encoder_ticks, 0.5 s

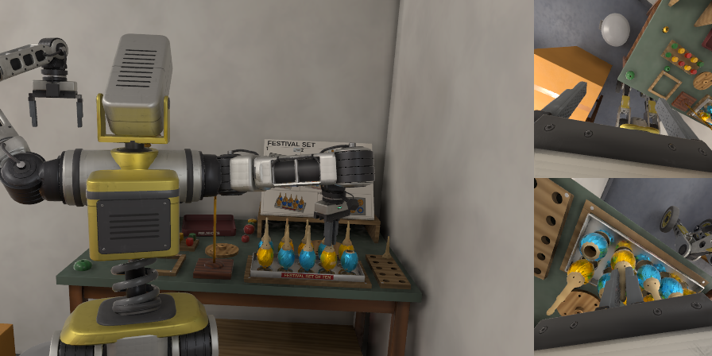R joints 75 132 -87 119 -85 77 -41, 142 -539 117, 1 0 -100, -47 88 0, 10. L joints 139 37 -109 78 -54 110 -140, 430 223 423, 0 0 -100, -2 -100 0, 110. Torso joints 383. Base. Camera -972 -19 547, 94 -27 -20, -27 -96 4
2898,3554,1053,3407,1079,2923,1581,10,3632,2467,811,2935,1429,3299,456,110,383,0,0,2048

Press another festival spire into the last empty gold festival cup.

2900,3565,1120,3407,1113,2984,1577,26,3632,2467,811,2934,1429,3299,455,110,383,0,0,2048
